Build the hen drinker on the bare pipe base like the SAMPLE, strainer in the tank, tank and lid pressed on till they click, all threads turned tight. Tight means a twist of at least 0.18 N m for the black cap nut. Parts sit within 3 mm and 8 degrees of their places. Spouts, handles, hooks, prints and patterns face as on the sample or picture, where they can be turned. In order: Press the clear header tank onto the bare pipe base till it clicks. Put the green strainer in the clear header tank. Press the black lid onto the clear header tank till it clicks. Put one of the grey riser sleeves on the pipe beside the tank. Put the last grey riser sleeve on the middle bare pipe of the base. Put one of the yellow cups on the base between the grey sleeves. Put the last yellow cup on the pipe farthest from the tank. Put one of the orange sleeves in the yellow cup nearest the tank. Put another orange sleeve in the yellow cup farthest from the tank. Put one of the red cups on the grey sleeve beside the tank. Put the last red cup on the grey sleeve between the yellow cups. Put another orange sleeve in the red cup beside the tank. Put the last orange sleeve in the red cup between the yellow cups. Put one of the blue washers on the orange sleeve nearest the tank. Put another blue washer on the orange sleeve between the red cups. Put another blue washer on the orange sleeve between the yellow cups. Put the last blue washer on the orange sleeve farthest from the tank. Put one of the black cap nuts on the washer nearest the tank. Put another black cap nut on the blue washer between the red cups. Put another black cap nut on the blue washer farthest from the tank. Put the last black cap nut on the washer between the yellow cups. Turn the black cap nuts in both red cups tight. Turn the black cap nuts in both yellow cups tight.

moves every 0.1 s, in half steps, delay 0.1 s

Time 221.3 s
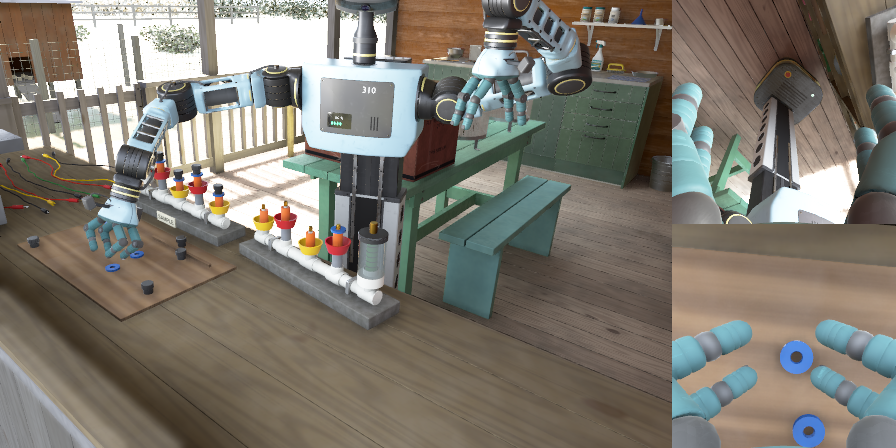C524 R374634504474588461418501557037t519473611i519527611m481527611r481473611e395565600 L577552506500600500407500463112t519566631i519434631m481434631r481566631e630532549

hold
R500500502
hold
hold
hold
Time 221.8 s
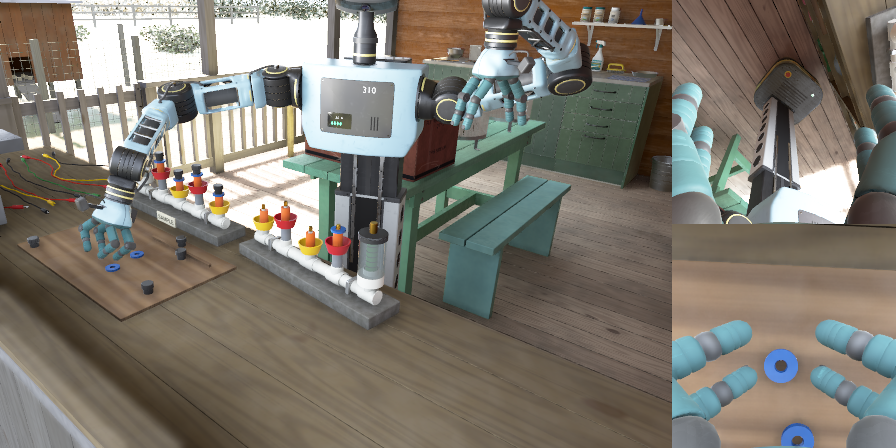C524 R372635505472588462419500559037t519473611i519527611m481527611r481473611e395566599 L577552506500600500407500463112t519566631i519434631m481434631r481566631e630532549

hold
R504498501
hold
R504498501
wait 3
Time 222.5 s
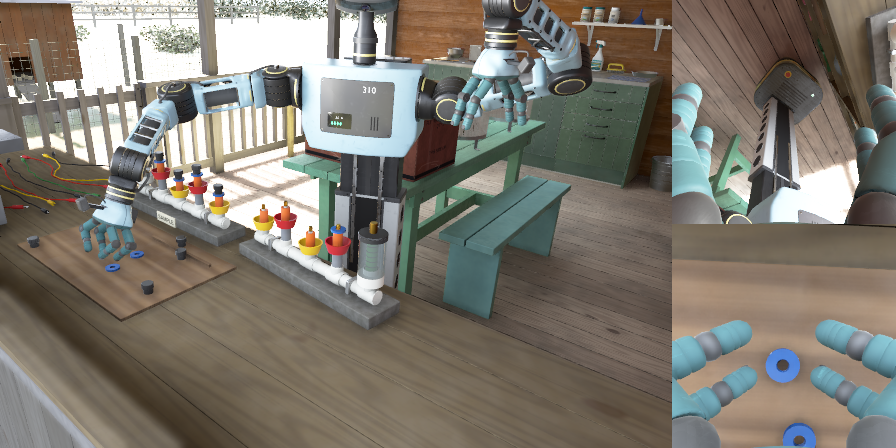C524 R373635504472588462419500559037t519473611i519527611m481527611r481473611e395566599 L577552506500600500407500463112t519566631i519434631m481434631r481566631e630532549

R502518500
R502536500
R504544501
R502538502
R502524502
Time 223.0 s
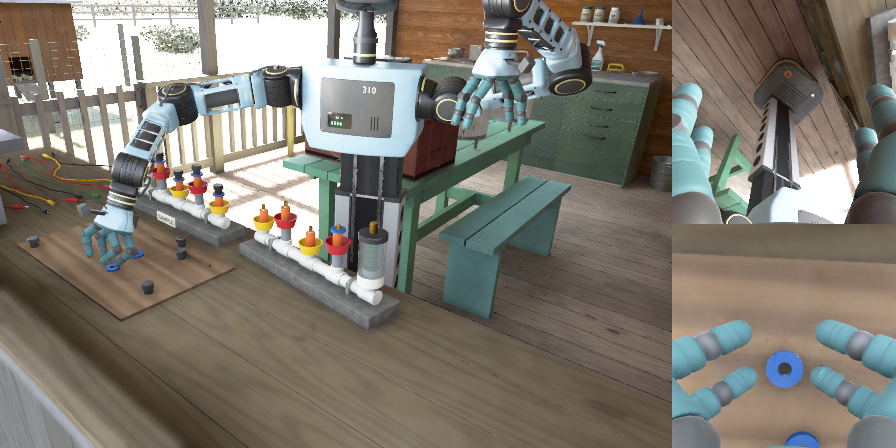C524 R373639504473589462419500559037t519473611i519527611m481527611r481473611e396567598 L577552506500600500407500463112t519566631i519434631m481434631r481566631e630532549

R502512502
hold
hold
Rm500501500
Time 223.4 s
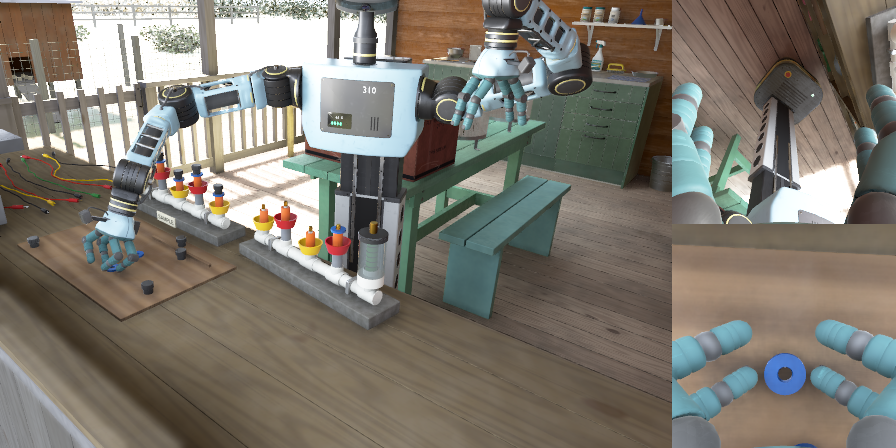C524 R373642504473588462419500559037t519473611i519527611m481527611r481473611e396568598 L577552506500600500407500463112t519566631i519434631m481434631r481566631e630532549

hold
Rt500503498i500496498m500496498r500504498
Rt500510498i500490498m500490498r500510498
Ri500490498m500490498r500510498
Rt500505499i500493499m500493499r500504499
Rt500503498i500500498m500499498r500504498
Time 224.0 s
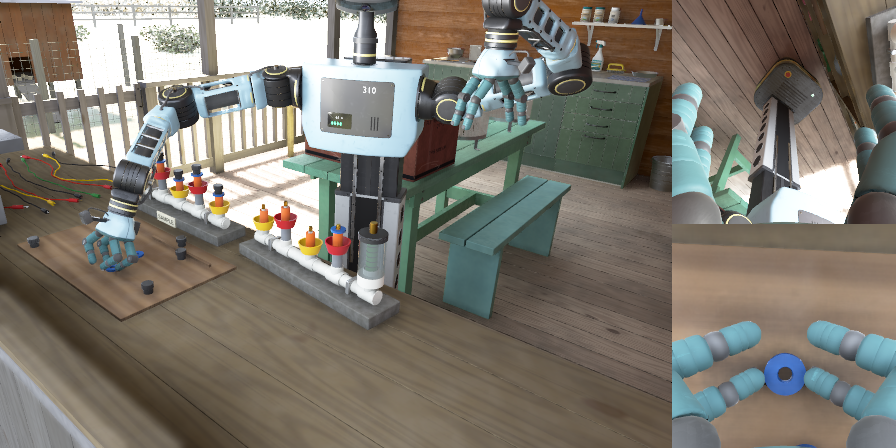C524 R373642504473588462419500559021t519482610i519519609m481519609r481481609e396568597 L577552506500600500407500463112t519566631i519434631m481434631r481566631e630532549

Rt500502498i500500498m500499498r500505498
Rt500505498i500498497m500497497r500507497
Ri500496498m500496498r500506498
Ri500496498r500506497
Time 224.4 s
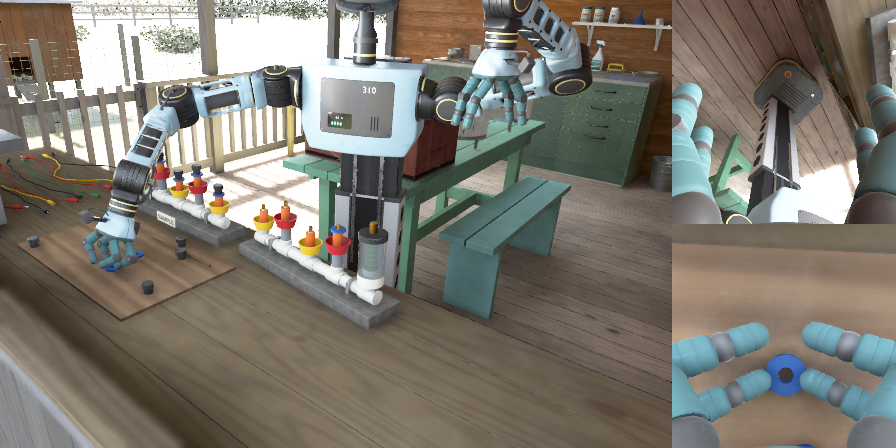C524 R373642504473588462419500559017t519484608i519518608m481519608r481483608e396568597 L577552506500600500407500463112t519566631i519434631m481434631r481566631e630532549

Rt500502499m500494497r500507497
hold
R500498502
R500496502
R500492502
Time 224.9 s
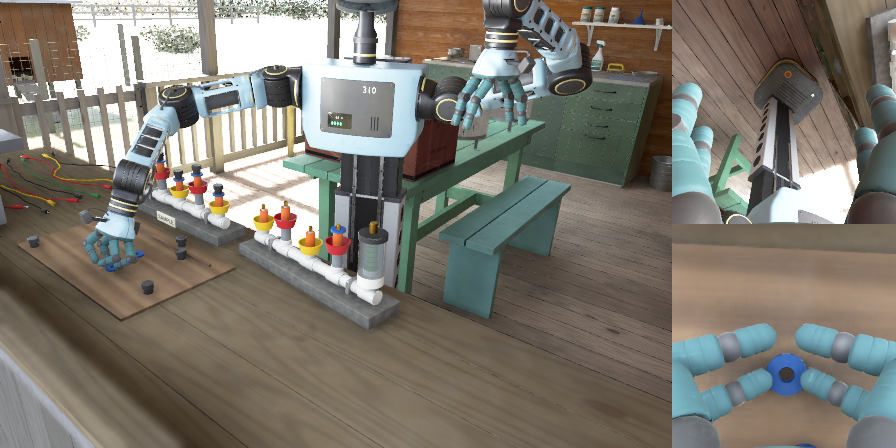C524 R373642504473588462419500559010t519488606i519514606m481519609r481484609e396568597 L577552506500600500407500462112t519566631i519434631m481434631r481566631e630532549

R502486502
R502476502
R502468502
R502464500
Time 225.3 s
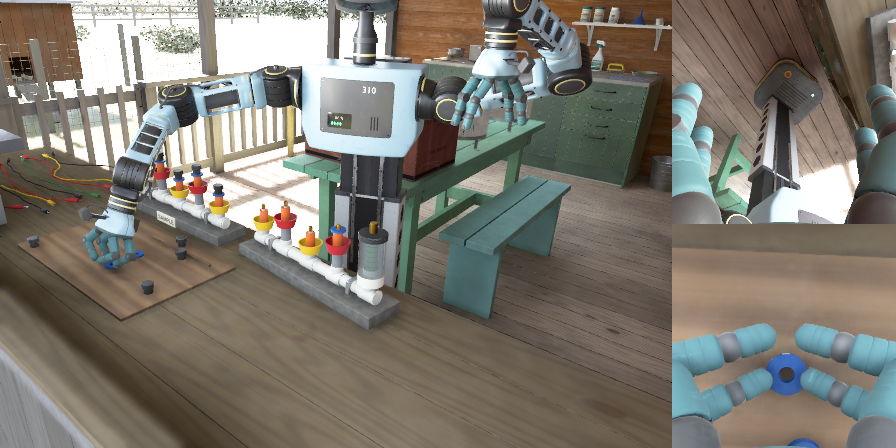C524 R373639504472588462419500559010t519488606i519514606m481519609r481484609e396567598 L577552506500600500407500463112t519566631i519434631m481434631r481566631e630532549

R502466502
R500476502
hold
hold
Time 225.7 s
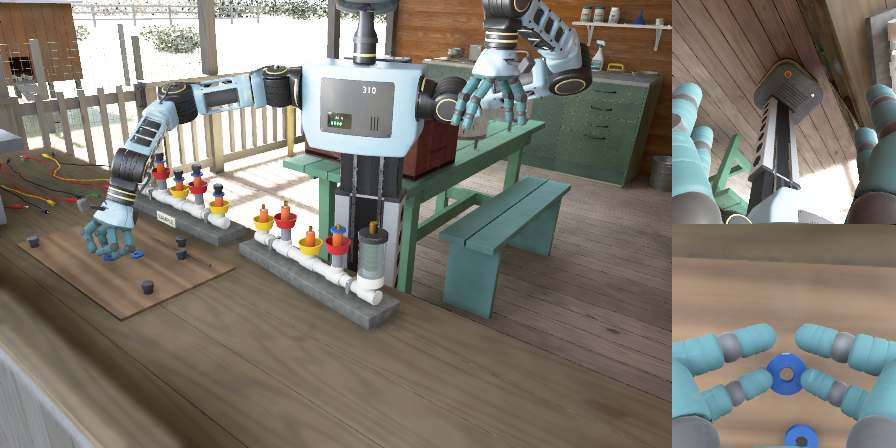C524 R373635504472588462419500559010t519488606i519514606m481519609r481484609e395566599 L577552506500600500407500462112t519566631i519434631m481434631r481566631e630532549

hold
hold
R516494501500496500500
R533490499500490500500
R560482494498480500500
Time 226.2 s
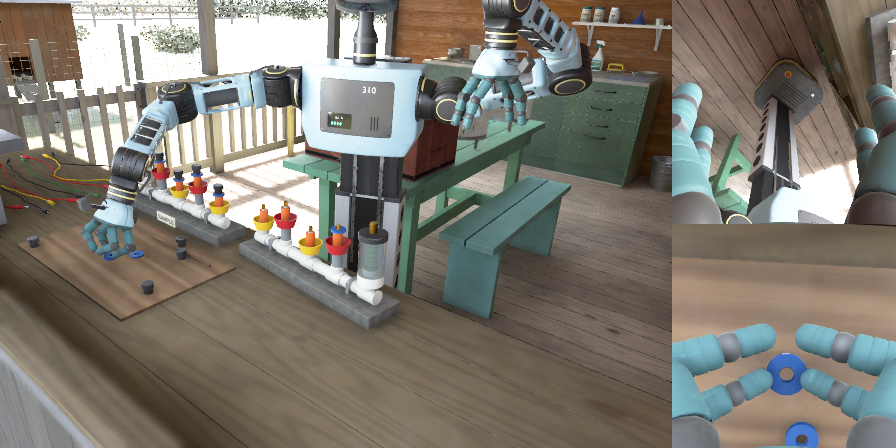C524 R375635504473588462418500557010t519488606i519514606m481519609r481484609e395566600 L577552506500600500407500463112t519566631i519434631m481434631r481566631e630532549

R586476491498472500500
R612470491500464500500
R629464488500458500500e499484496
R641462489500456500500
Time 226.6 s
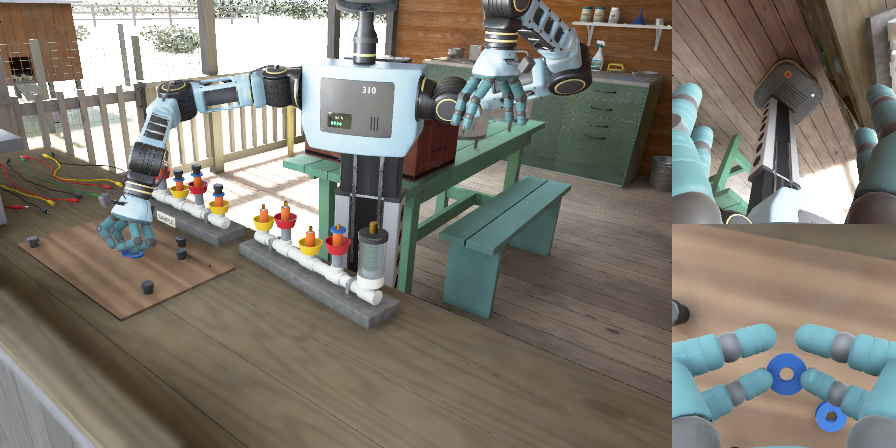C524 R390630502480588457409500542010t519488606i519514606m481519609r481484609e395564601 L577552506500600500407500462112t519566631i519434631m481434631r481566631e630532549

R646460487500454498500
R648462488500452498500
R646462487500452498500
R645462489500452498500
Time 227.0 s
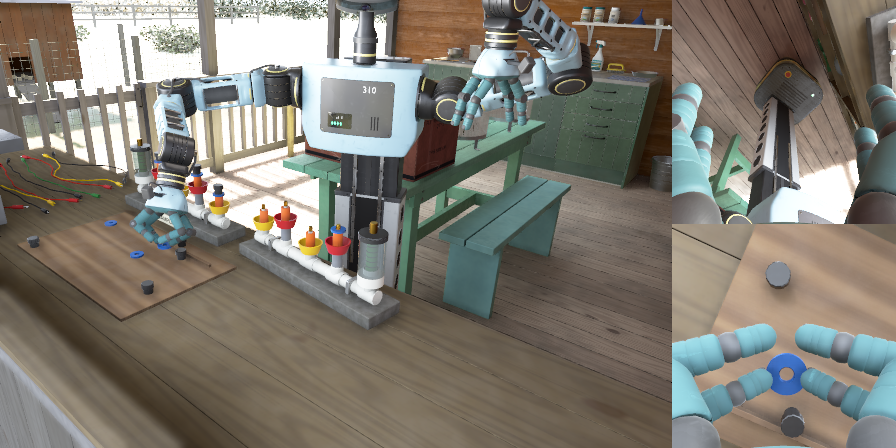C524 R410625501489588454402500522010t519488606i519514606m481519609r481484609e395563599 L577552506500600500407500462112t519566631i519434631m481434631r481566631e630532549

R647460490500452498500
R647460492500454500500
R647460492500454500500
R645462491500454500500e525490438
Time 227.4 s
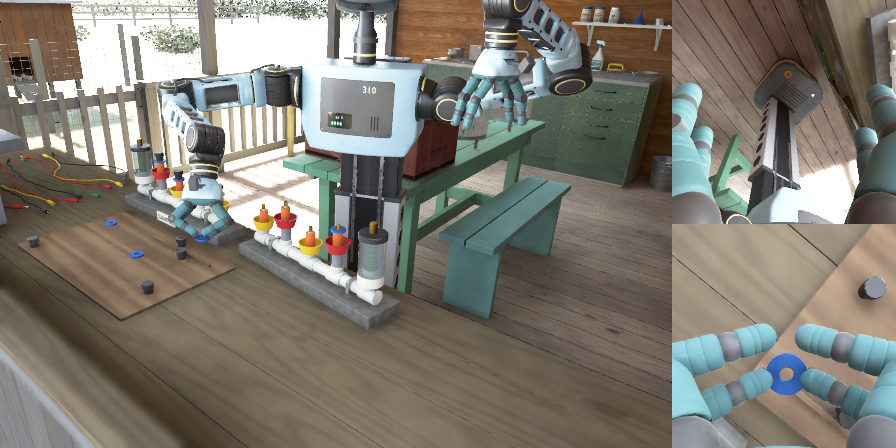C524 R434619499501588453400499496010t519488606i519514606m481519609r481484609e397562594 L577552506500600500407500463112t519566631i519434631m481434631r481566631e630532549

R645462491500452498500e530486433
R645462491500452498500
R644460493500452498500
R644460493500454498500
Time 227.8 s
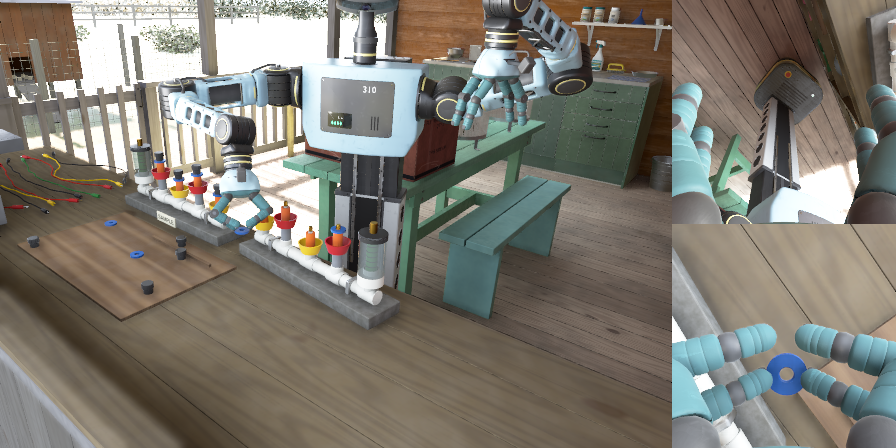C524 R457613497513588455404499471010t519488606i519514606m481519609r481484609e401561584 L577552506500600500407500463112t519566631i519434631m481434631r481566631e630532549

R644462495500454498500
R644464493498454498500
R642468495498454500500
R628478496498458500500
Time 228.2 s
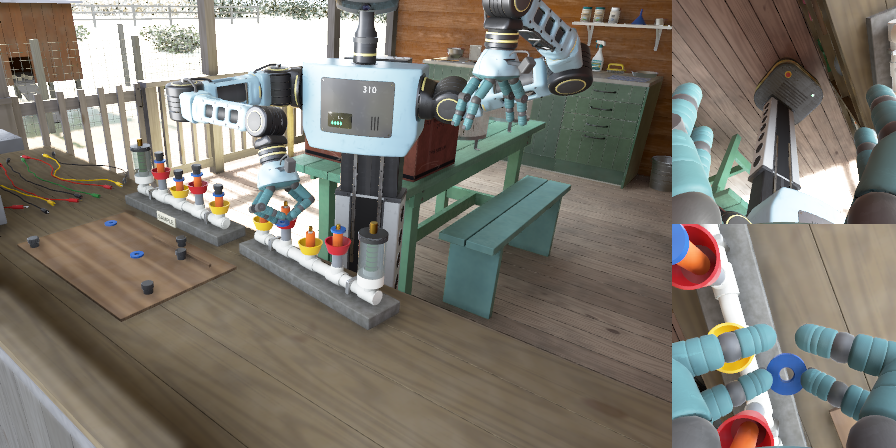C524 R483607496525588461416500445010t519488606i519514606m481519609r481484609e412559569 L577552506500600500407500463112t519566631i519434631m481434631r481566631e630532549

R609488498500464498500
R578500500500474498500
R549508502500482498500
R524510503
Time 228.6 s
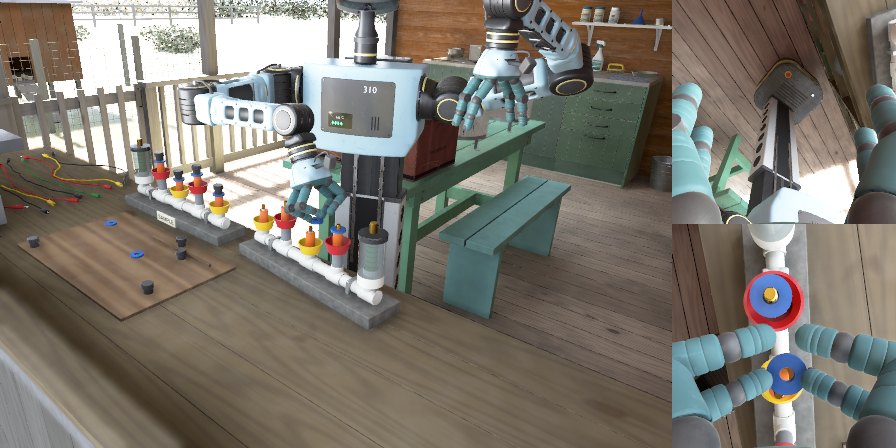C524 R497606496531589466426500433010t519488606i519514606m481519609r481484609e419559562 L577552506500600500407500463112t519566631i519434631m481434631r481566631e630532549

hold
hold
hold
hold
hold
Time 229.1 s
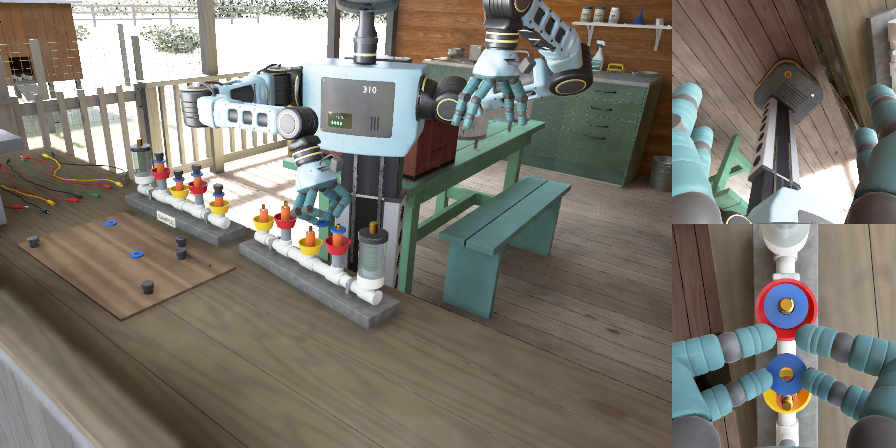C524 R499607496532588467428500431010t519488606i519514606m481519609r481484609e420560561 L577552506500600500407500463112t519566631i519434631m481434631r481566631e630532549

hold
R495498503
hold
hold
hold
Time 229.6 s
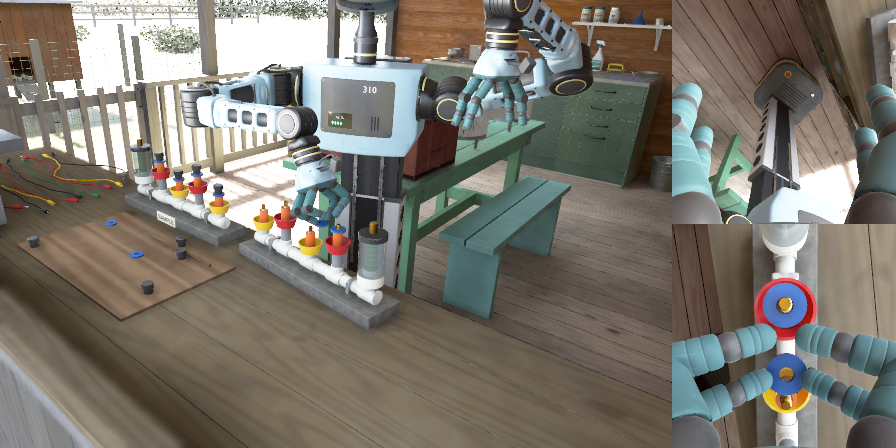C524 R499607496533588466428500431010t519488606i519514606m481519609r481484609e420560561 L577552506500600500407500462112t519566631i519434631m481434631r481566631e630532549

hold
R489500512
R481502521
R473504531
R470506535
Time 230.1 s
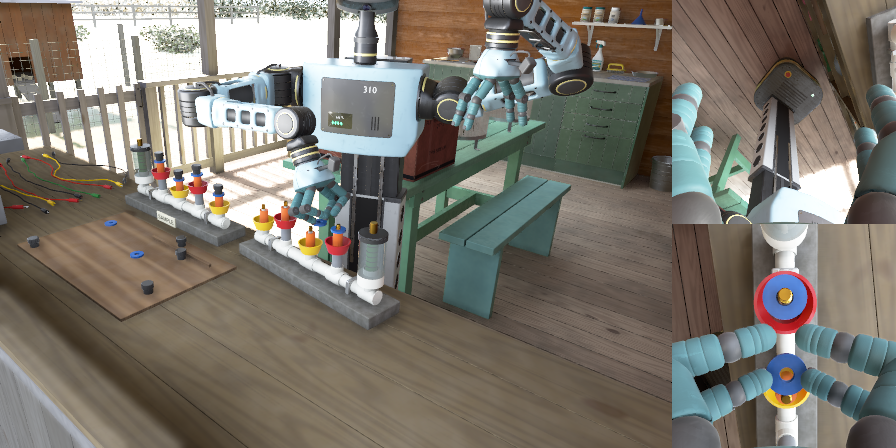C524 R498607497532588466428500431010t519488606i519514606m481519609r481484609e419560562 L577552506500600500407500462112t519566631i519434631m481434631r481566631e630532549

R473508531
R481510525
R487514516
R494516509
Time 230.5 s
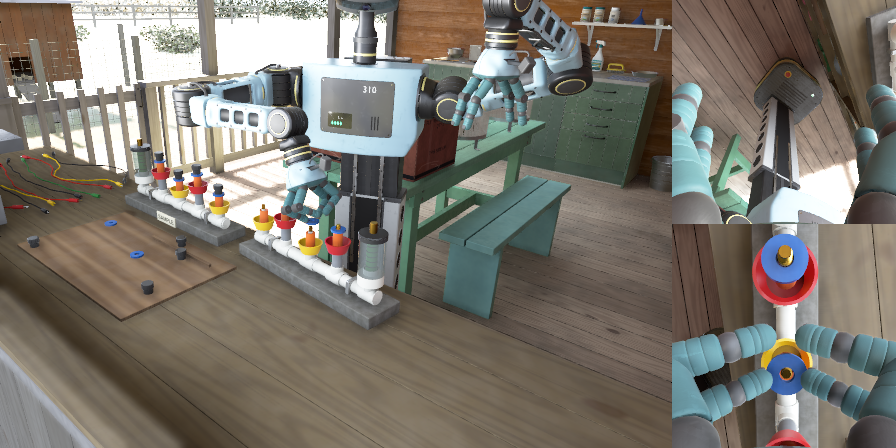C524 R493609502533588466428500431010t519488606i519514606m481519609r481484609e414561567 L577552506500600500407500462112t519566631i519434631m481434631r481566631e630532549

R497520504
R499522504
R500522502
R497518504
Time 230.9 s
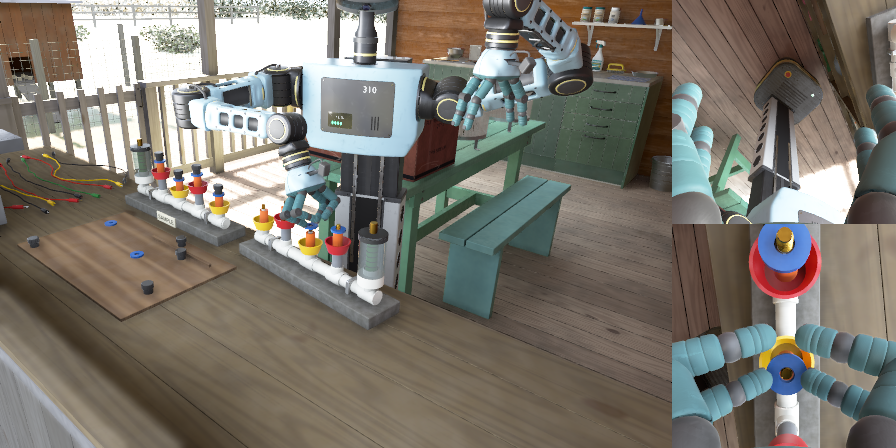C524 R493612502533588466428500431010t519488606i519514606m481519609r481484609e414562567 L577552506500600500407500462112t519566631i519434631m481434631r481566631e630532549

R498514502
R497510504
hold
hold
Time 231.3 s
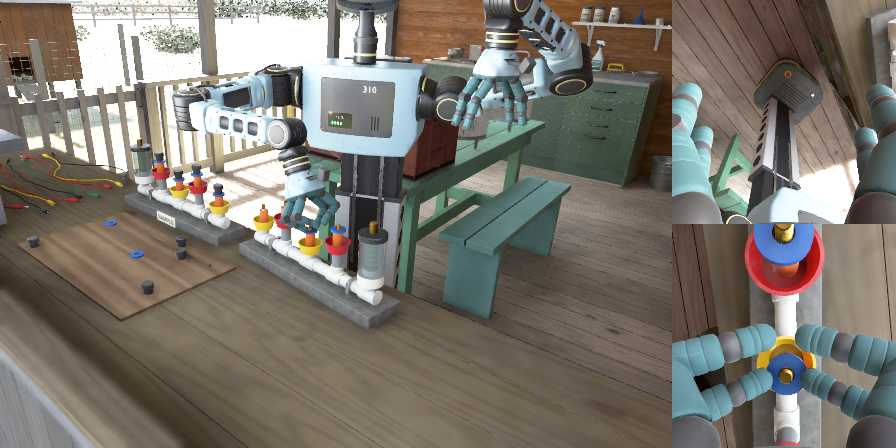C524 R493614502533588467428500431010t519488606i519514606m481519609r481484609e414563567 L577552506500600500407500463112t519566631i519434631m481434631r481566631e630532549

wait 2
Rt500499501i500501501m500495498r500505497
Rt500493503i500505503m500499500r500499500
Rt500487504i500511505m500506502r500492502
Rt500486504i500512505m500508503r500489503
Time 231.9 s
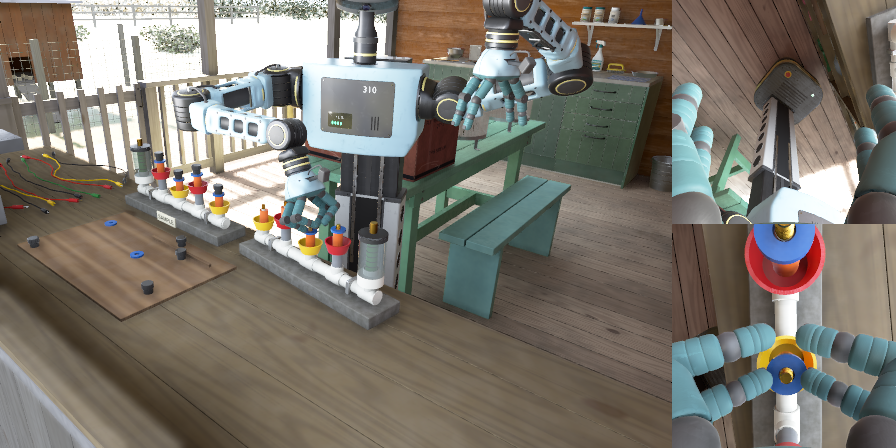C524 R493615502533588466428500431013t519486607i519515607m481519609r481484609e414563567 L577552506500600500407500463112t519566631i519434631m481434631r481566631e630532549

hold
Rt500496501
hold
hold
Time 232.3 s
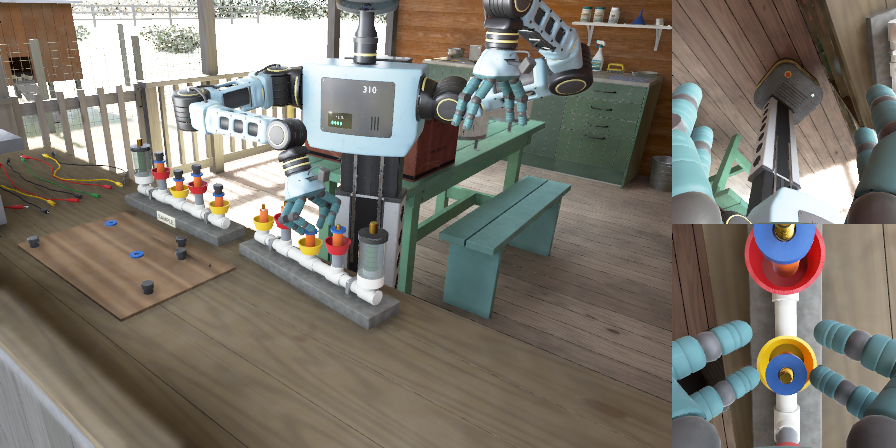C524 R493614502533588466428500431037t519473611i519527611m481527612r481474612e414563567 L577552506500600500407500463112t519566631i519434631m481434631r481566631e630532549

R498492502
R496480501
R480466496498506500500
R455456491498512500500
R422460484500522500500
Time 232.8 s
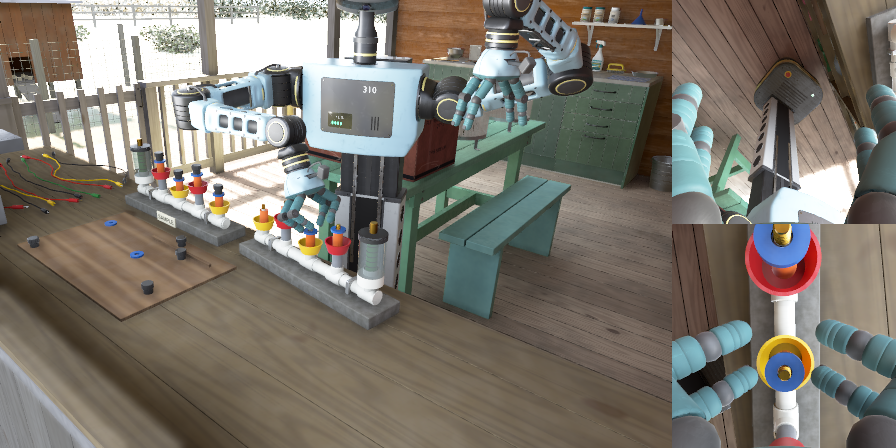C524 R492611501532588466427500432038t519473611i519527611m481527612r481473612e413562568 L577552506500600500407500463112t519566631i519434631m481434631r481566631e630532549

R392476478500530500500e460482543
R374498478500538500500
R363516482500542500500
R360528487500544500500
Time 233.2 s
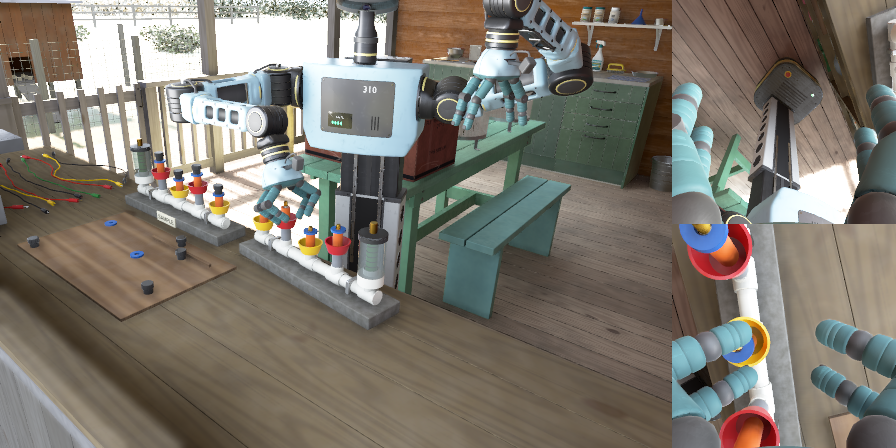C524 R478608498528588462419500442038t519473611i519527611m481527612r481473612e408560573 L577552506500600500407500463112t519566631i519434631m481434631r481566631e630532549

R358534493500546502500
R359538501500546502500
R360538507500546502500
R360538514500546502500
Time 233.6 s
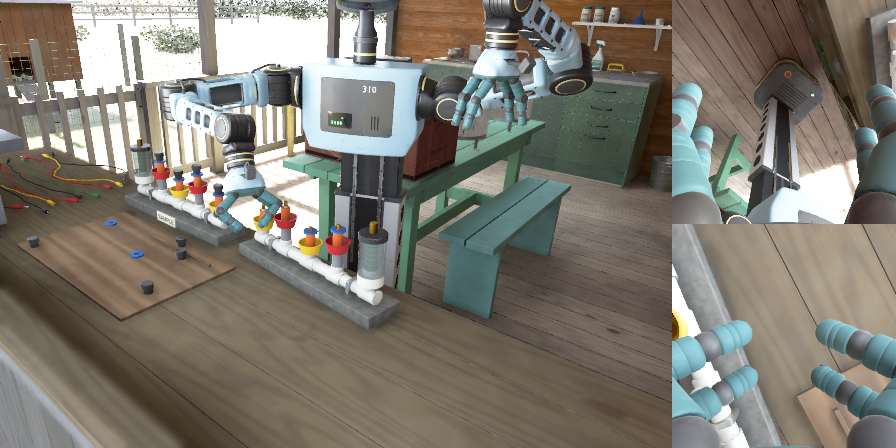C524 R453613496516588456406500466038t519473611i519527611m481527612r481473612e400562585 L577552506500600500407500462112t519566631i519434631m481434631r481566631e630532549

R361538520500546502500
R362538526500548502500
R362538533500548500500
R365538539500548500500
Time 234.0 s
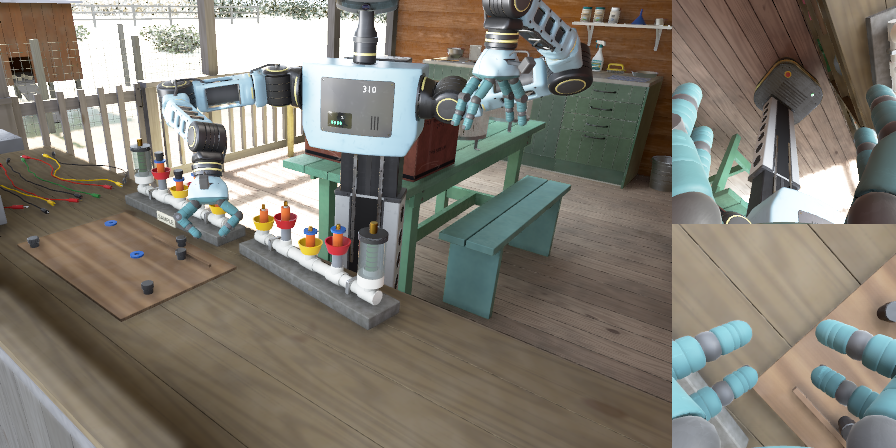C524 R434619497506588453401500488038t519473611i519527611m481527612r481473612e397563593 L577552506500600500407500462112t519566631i519434631m481434631r481566631e630532549

R366538546500546500500e483496560
R369538552500546502500
R372538557500546502500
R374538564500546502500
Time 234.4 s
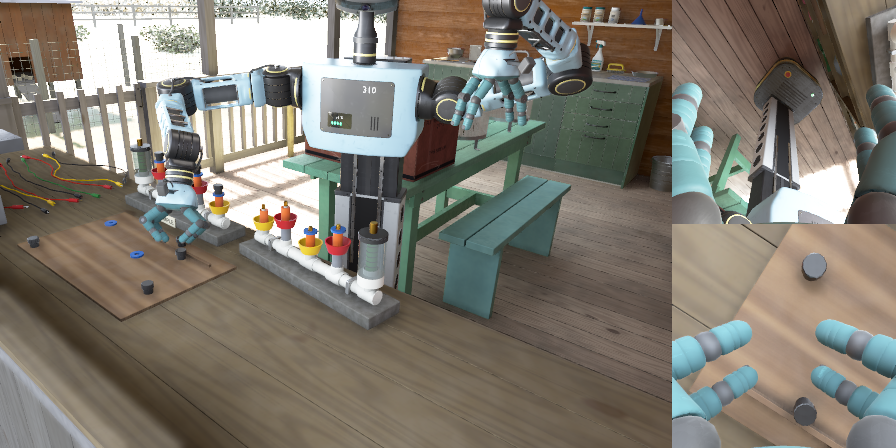C524 R412625504494588453401501513038t519473611i519527611m481527612r481473612e394563602 L577552506500600500407500462112t519566631i519434631m481434631r481566631e630532549

R377538570502546500500
R387534570502544500500
R405530566502538500500
R425522554500530502500
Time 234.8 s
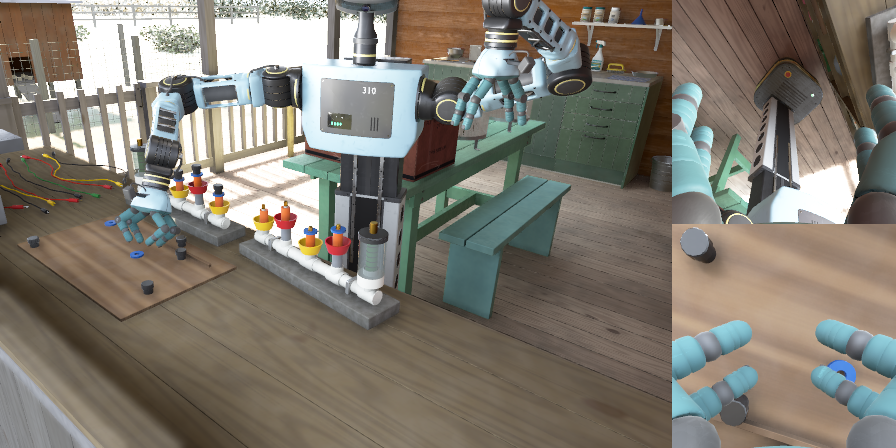C524 R392631513483588456407501537038t519473611i519527611m481527612r481473612e393563612 L577552506500600500407500463112t519566631i519434631m481434631r481566631e630532549

R447516540500522502500
R468510526500514502500
R483504515
hold
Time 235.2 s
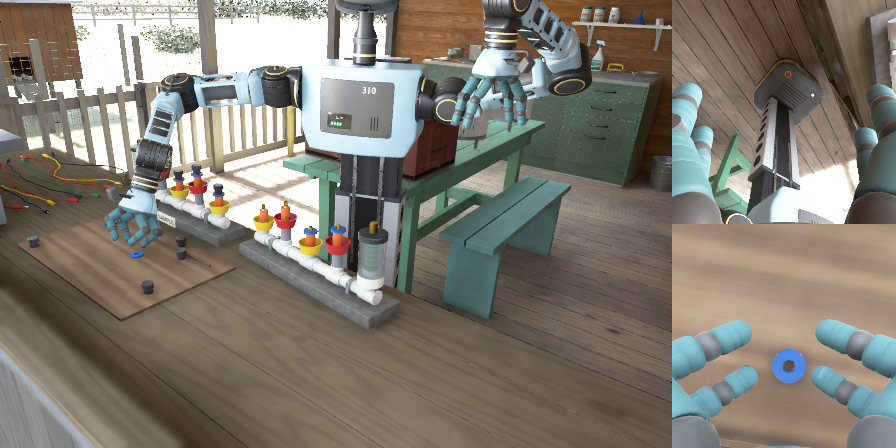C524 R381635521477588459414500550038t519473611i519527611m481527612r481473612e393563617 L577552506500600500407500462112t519566631i519434631m481434631r481566631e630532549

hold
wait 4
R504500501
hold
hold
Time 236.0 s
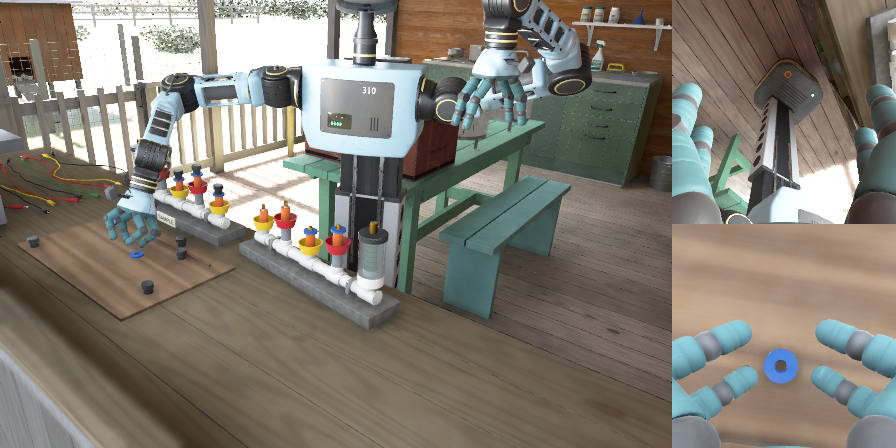C524 R380635521476588459414500551038t519473611i519527611m481527612r481473612e393563617 L577552506500600500407500463112t519566631i519434631m481434631r481566631e630532549

hold
hold
R504516501
R504534501
R504542501
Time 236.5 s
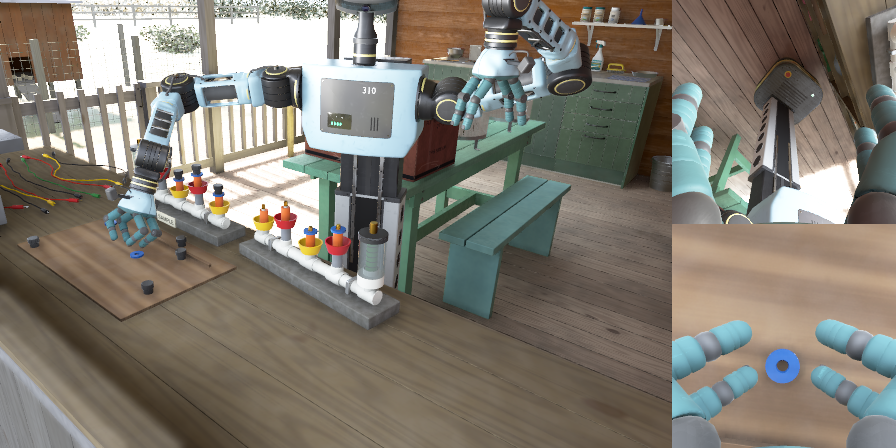C524 R381636521476588460414500551038t519473611i519527611m481527612r481473612e393563616 L577552506500600500407500463112t519566631i519434631m481434631r481566631e630532549

R502538500
R502524502
hold
hold
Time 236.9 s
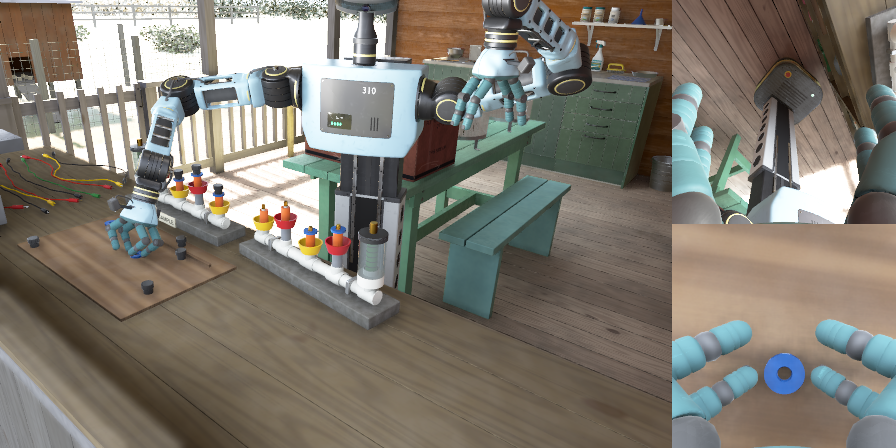C524 R381642521476588460414500551038t519473611i519527611m481527612r481473612e393565615 L577552506500600500407500462112t519566631i519434631m481434631r481566631e630532549

hold
hold
Rt500504498i500496498m500497498r500503498
Rt500510498i500490498m500491498r500509498
Rt500510498m500490498r500509498
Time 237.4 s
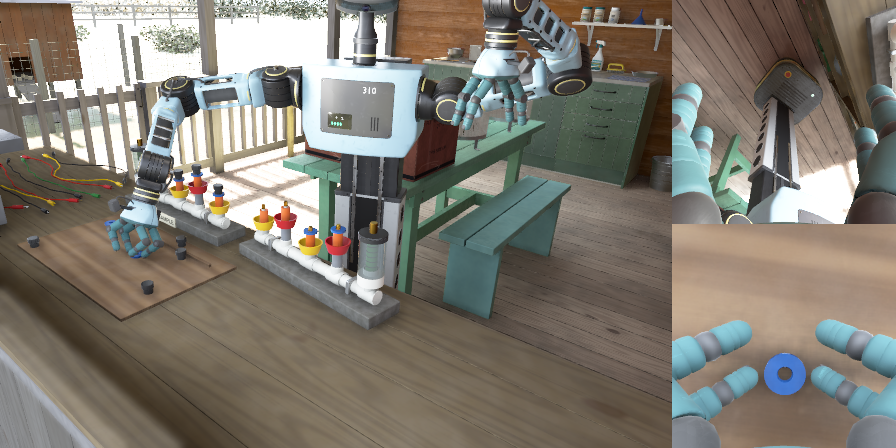C524 R381642521476588460414500551034t519475610i519525611m481526611r481474611e393565615 L577552506500600500407500462112t519566631i519434631m481434631r481566631e630532549

Rt500506499i500494499m500491499r500509499
Rt500504499i500495499m500494499
Rt500501499i500498498m500498498r500502498
Rt500503498i500495497m500495497r500505497
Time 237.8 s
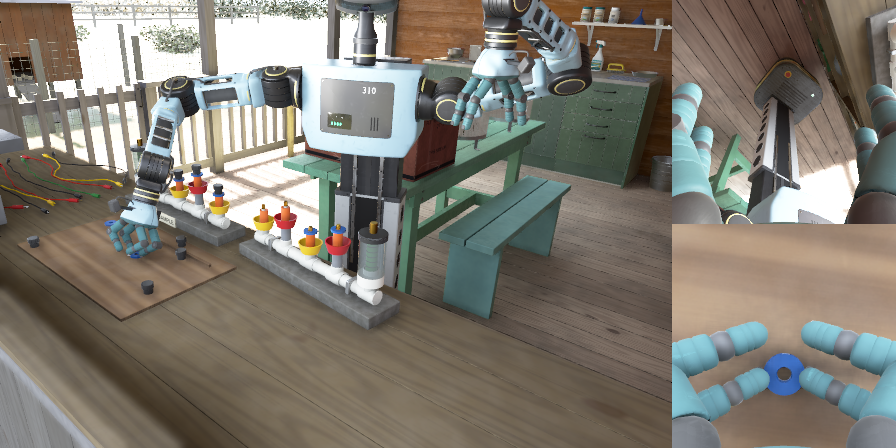C524 R381642521476588459414500551018t519483609i519518610m481518610r481482610e393565615 L577552506500600500407500463112t519566631i519434631m481434631r481566631e630532549

Rt500503498i500495497m500494496r500506496
Rt500503498i500495497r500507496
Rt500503499i500496498m500493496
R500496502
